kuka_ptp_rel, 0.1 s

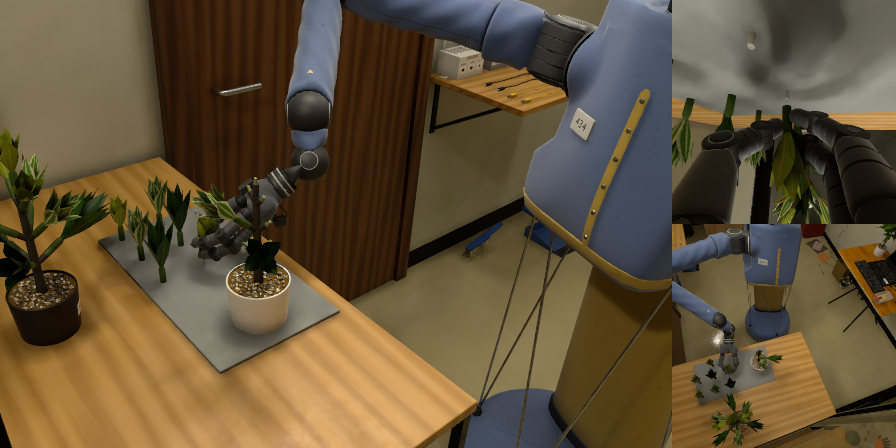R joints 104 49 -123 122 -36 -54 52, 855 -245 62, 83 0 -55, 0 100 0, 1, tips 0 -11 176, 15 16 178, -15 10 176. Torso joints 624. Base. Camera 1019 827 772, -33 -78 -53, -93 36 4

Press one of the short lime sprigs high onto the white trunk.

PTP_REL {A1 1.51, A2 -0.20, A3 0.84, A4 0.83, A5 -3.48, A6 1.58, A7 1.63}
GRIP(0.0)
SET_torso({t1 -1.2})
